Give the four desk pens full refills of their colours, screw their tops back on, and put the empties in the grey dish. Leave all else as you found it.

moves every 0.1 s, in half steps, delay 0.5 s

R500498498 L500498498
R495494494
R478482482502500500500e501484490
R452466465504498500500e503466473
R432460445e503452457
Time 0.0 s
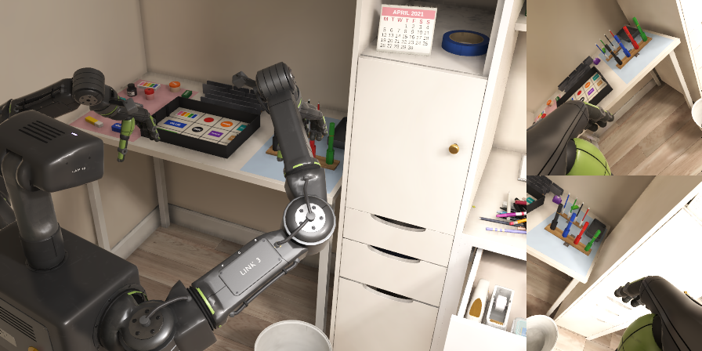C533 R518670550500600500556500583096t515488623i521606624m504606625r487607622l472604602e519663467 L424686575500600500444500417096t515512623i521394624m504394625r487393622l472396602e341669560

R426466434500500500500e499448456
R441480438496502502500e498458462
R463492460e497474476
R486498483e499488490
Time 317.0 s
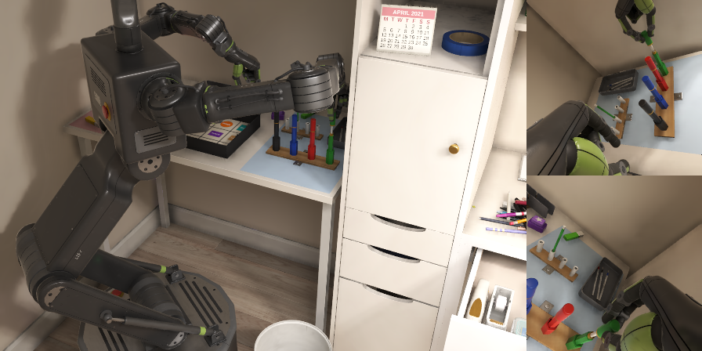C533 R550705651500600500541500591007t515536624i524557625m506558624r490543556l478542551e524640557 L487700683500600500401500483008t515470625i516437626m506457574r490460566l478461559e417664739

hold
R498486498500506500500 L508498495496502498500
R498468498500518500500e492470503 L523500489488504497500
R493462477500532500500t504515495i498491497m500494497 L546502479475508497500
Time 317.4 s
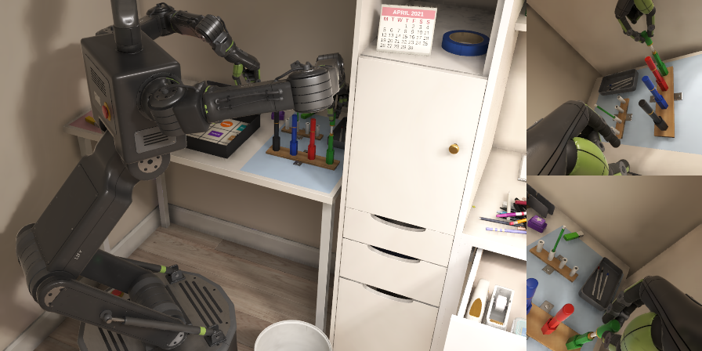C533 R550705651500600500541500591006t514536624i523557625m506558625r490543556l478542551e524640557 L487700683500600500401500483008t515470625i516437626m506457574r490460566l478461559e417664739

R484468443500542500500t504514495 L569504470463512496500
R477482416500548500500t503513496i499492497m500495498 L586504462455514495500
R474492406500550500500t503512496 L596504457453514495500
R475496404500550500500t503511496 L598506459451516497500e551538470
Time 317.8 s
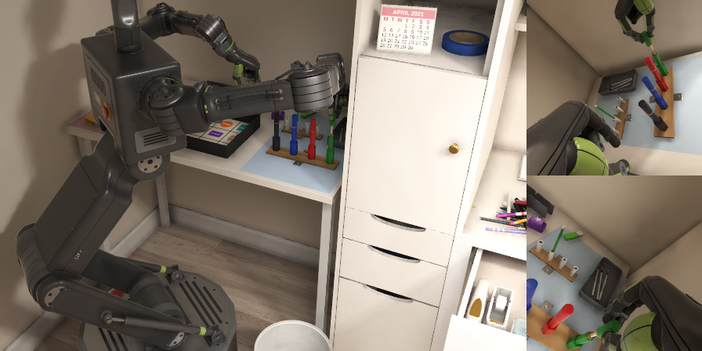C533 R550703651500600500544500590006t514536624i523557625m506558625r490543556l478542551e524637557 L489700683501600498401500484008t515470625i516437626m506457574r490460566l478461559e417665739

R476498406498550500500m500496498 L598508461449516498500e554540464
R476500410498548500500t503510497i498493498 L598508461449516498500
R474498414498544500500t503512496i498492497m500495498 L600508459450516500500
R480498430498536500500t503515495i498491496m499494497 L598510459452514501500
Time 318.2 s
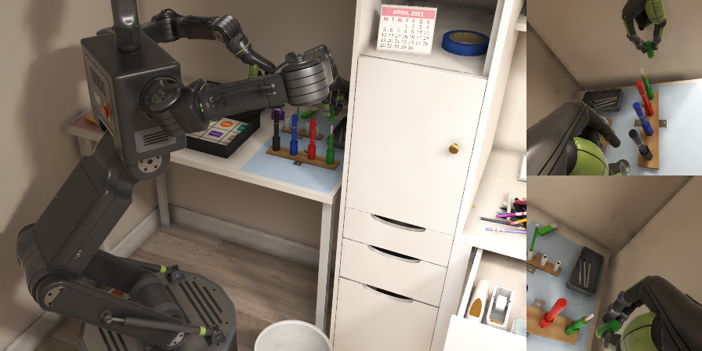C533 R546698639500600501570500572007t515536624i524557625m506558625r490543556l478542551e519632544 L504701675501596471400499493008t515470625i516437626m506457574r490460566l478461559e424673736

R487500453498524502500e491520473 L594512459456512503500
R491500473498514502500e496520484 L583516465460512504500
Rt504516494i497490496m500493497e499510494 L563522471464510504500
Rt504517494 L546528477470508503500
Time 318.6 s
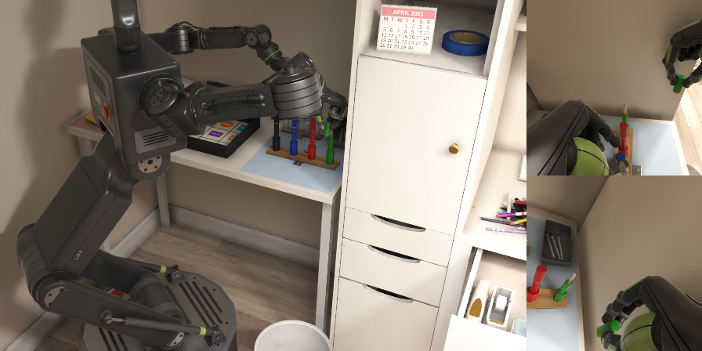C533 R542698619501600501591499542007t515536624i524557626m506558625r490543556l478542551e514633531 L526703666496579439400499505008t515470625i516437626m506457574r490460566l478461559e438682725

L525536485482504500500
L509540493
R496498500 L500540500
L498534502
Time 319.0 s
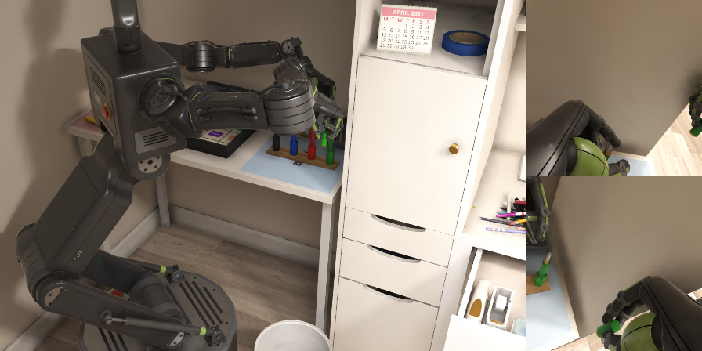C533 R540698610500600501596500527006t515536624i524557625m506558624r490543556l478542551e512637527 L545706657487556418401499515008t515470625i516437626m506457574r490460566l478461559e454688706

L496522500
hold
hold
L498496502
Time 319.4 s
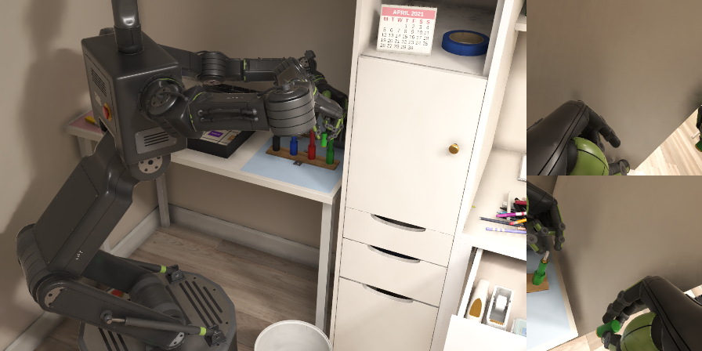C533 R539698610500600500596500527006t515536624i523557625m506558624r490543556l478542551e512637527 L550714654484547413402500518008t515470625i516437626m506457574r490460566l478461559e459689697

hold
hold
hold
hold
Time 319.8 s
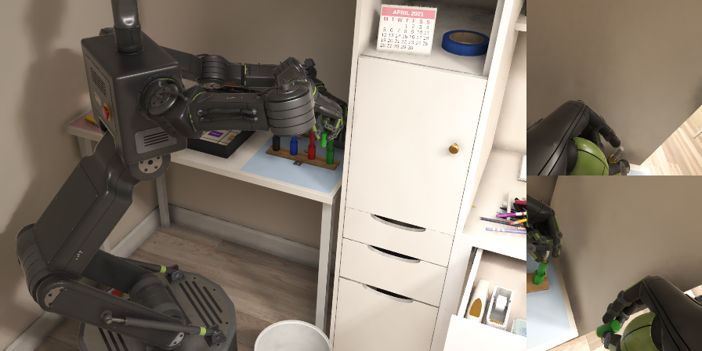C533 R539698610500600500596500527006t515536624i523557625m506558624r490543556l478542551e512637527 L550718654485547413402500518008t515470625i516437626m506457574r490460566l478461559e459690695

R496496502 L494496503
hold
R496496502
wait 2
Lt499494500i500506500
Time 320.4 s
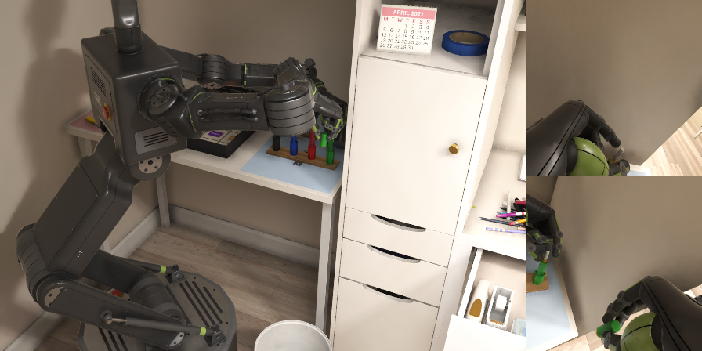C533 R539698610500600500596500527006t515536624i523557625m506558624r490543556l478542551e512637527 L550718654485547413402500518008t515470625i516437626m506457574r490460566l478461559e459690696

hold
L496498500t500494500i501506500
Lt500495500i501506500
Lt500495500i501506500
Lt500498499
Lt501495498i501506498m500500499l500500499
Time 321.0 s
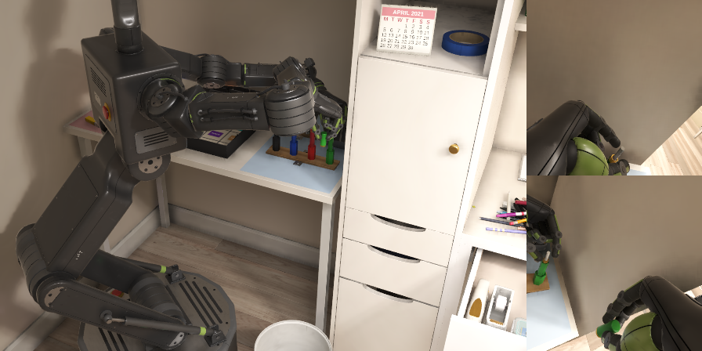C533 R539698610500600500596500527006t515536624i523557625m506558624r490543556l478542551e512636527 L550718654485547413402500517004t515467625i515440626m506457574r490460566l478461559e459690696

Lt501493497i501508497m500500497r500500497l501500497
Lt501491497
Li501508498m500500497r500500497l501499497
Lt501492498m500500497r500500497l500500498
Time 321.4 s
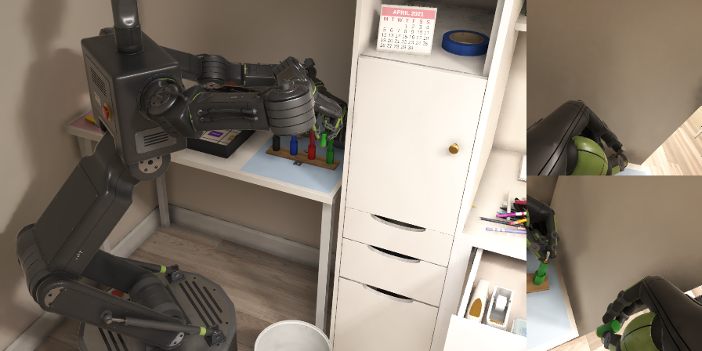C533 R539698610500600500596500527006t515536624i523557625m506558624r490543556l478542551e512636527 L550718654485547413402500517000t515463625i516445627m506457574r490460566l478461559e459690696

Li501509497m500500497l500500498
L498494500m500500497r500499497l500499498
L498474500
L496450500i501508497m500499498l500499499
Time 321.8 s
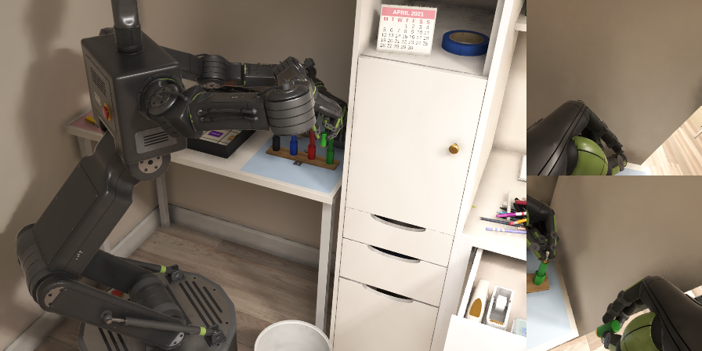C533 R539698610500600500596500527006t515536624i523557625m506558624r490543556l478542551e512636527 L550718654485547413402500517000t515462624i516446626m506457571r490460563l479461557e459690696

L496420500
L496400500502502500500e503458526
L496392498508504499500e509442523
L498402500520504496500e514432519
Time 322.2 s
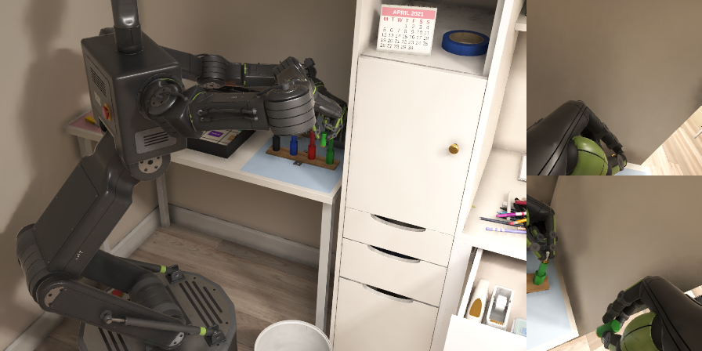C533 R539698610500600500596500527006t515536624i523557625m506558624r490543556l478542551e512636527 L550717654485547413402500517000t515462624i516446626m506456568r490459560l479460554e459690696

L503432508545510489500
L508466519571516484500
L515500530582518477500
L519524540585518472500
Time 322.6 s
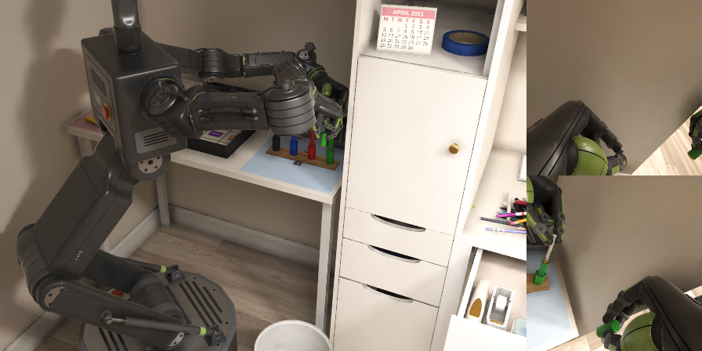C533 R539698610500600500596500527006t515536624i523557625m506558624r490543556l478542551e512636527 L550700654484548414402500518000t515462624i516446626m506455566r490459559l478459553e459682702

L517534540587518468500
L514536535587518466500
L512546537569516470500
L515556541548512479500e493508509
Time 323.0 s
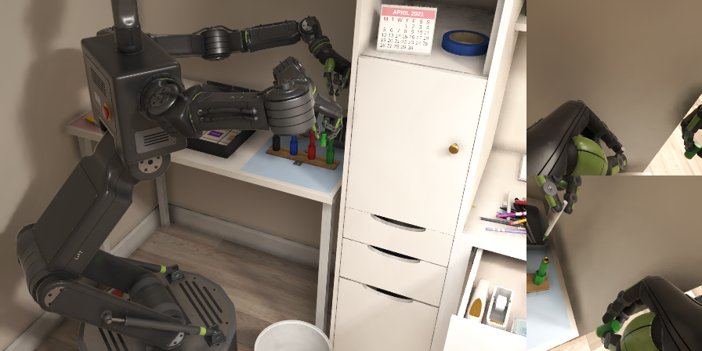C533 R539698610500600500596500527006t515536624i523557625m506558624r490543556l478542551e512636527 L552689658483578440404500527000t515462624i516446626m506455566r490459559l478459553e464664701

L518574550525506489500e498524500
L522584554
L522592554500500498500
L517588546
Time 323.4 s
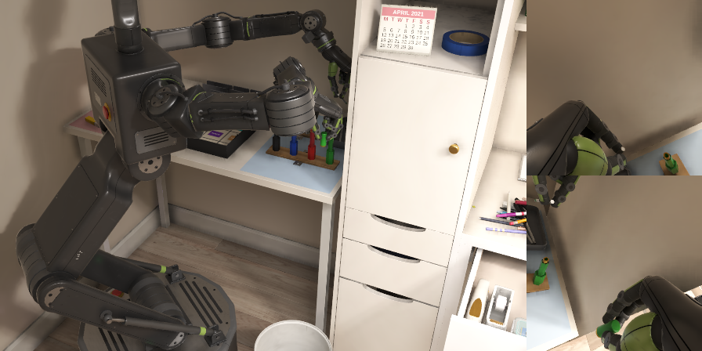C533 R539698610500600500596500527006t515536624i523557625m506558624r490543556l478542551e512636527 L557698668500600500408500540000t515462624i516446626m506455566r490459559l478459553e463660702

L512568535
L507544523
L501520512
hold
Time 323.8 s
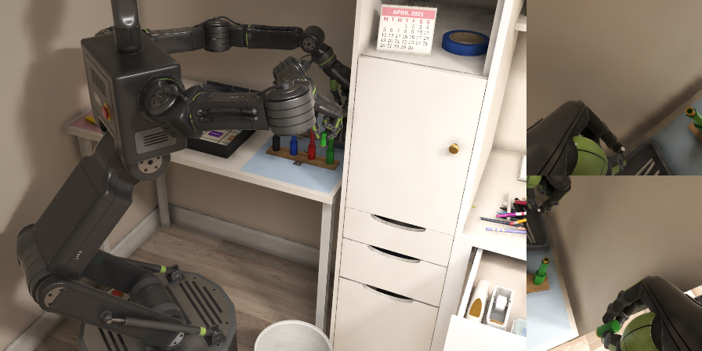C533 R539698610500600500596500527006t515536624i523557625m506558624r490543556l478542551e512636527 L561714680507598516410499544000t515462624i516446626m506455566r490459559l478459553e464667700

hold
L498512500
L498530500t502493498i501507498r500499500
L496544496t502494498i501506498
